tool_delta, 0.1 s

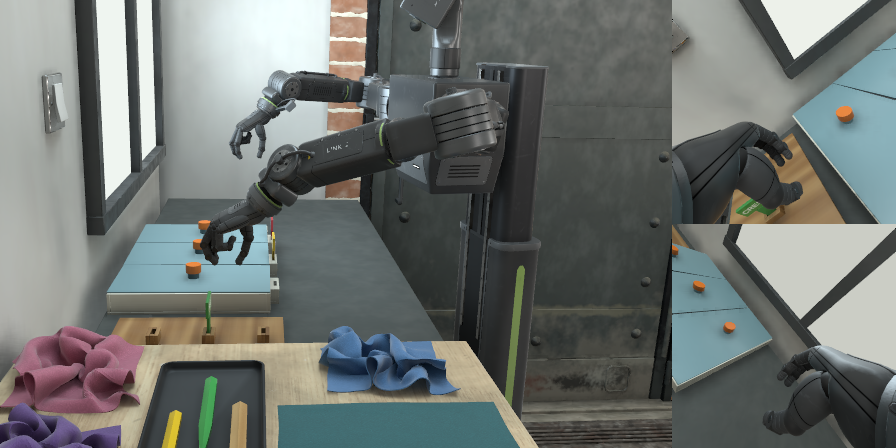R -216 299 1874, 0 100 -1, -93 0 -36, 39, tips 13 13 104, 20 65 105, 6 66 105, -9 34 55, -18 33 50. L -179 378 1217, -10 99 10, 99 9 10, 28, tips 13 -19 104, 20 -60 105, 5 -60 105, -9 -34 55, -18 -33 50. Base. Camera 501, 1 25 97, 100 -3 0

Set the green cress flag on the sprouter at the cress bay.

R500500500500500500501t500500500r500500500l500500500 L446485496501502500501t500500500i500500500m501500500r500501500l501500499 B500500500
